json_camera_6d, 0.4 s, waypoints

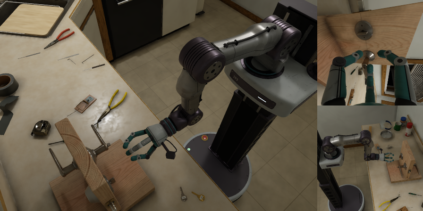R -88 145 716, -83 53 -15, -44 -80 -40, 37, tips 0 -24 124, 22 13 123, -22 13 123. Camera 876, 1 -58 -81
{"arm": {"position": [-0.088, 0.145, 0.716], "rotation": [0.334, 0.267, -0.904, -0.439, -0.805, -0.399], "gripper": 0.037, "thumb": [0.000, -0.024, 0.124], "index": [0.022, 0.013, 0.123], "middle": [-0.022, 0.013, 0.123]}}

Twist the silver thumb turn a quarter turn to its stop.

{"arm": {"position": [-0.096, 0.202, 0.715], "rotation": [0.477, 0.270, -0.836, -0.337, -0.823, -0.458], "gripper": 0.013, "thumb": [0.000, -0.016, 0.121], "index": [0.013, 0.008, 0.121], "middle": [-0.013, 0.008, 0.121]}}
